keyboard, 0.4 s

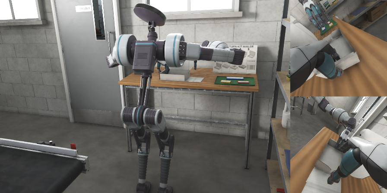R 391 558 2462, -22 97 11, -86 -24 45, 118, tips 28 -8 154, 30 131 153, 6 131 154. L 146 653 2585, 2 100 -1, -92 2 40, 28, tips 21 -34 153, 30 -82 154, 6 -82 155. Base. Camera 1519, -2 33 95, 100 5 0

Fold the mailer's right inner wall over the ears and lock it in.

R> d20 f13 s6 k2 l4 x18 thumb -5 15 1 index 0 -15 1 middle 0 -10 0 L> d1 w1 x10 thumb 0 -5 0 index 0 5 0 middle 0 7 1
